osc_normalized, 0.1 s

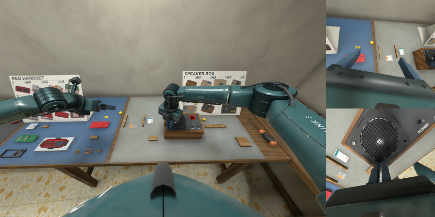R 482 -33 104, -1 1 -100, -55 -83 0, 8. L 509 297 217, 68 -19 -71, -25 -97 3, 110. Base. Head 0 43. Camera 112 0 571, 73 0 -68, 0 -100 0

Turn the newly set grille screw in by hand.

[0.000, 0.000, 0.000, -0.004, 0.007, -0.316, 0.99, 0.000, 0.000, 0.000, 0.000, 0.000, 0.000, -1.00, 0.000, 0.000, 0.000, 0.000, 0.000]
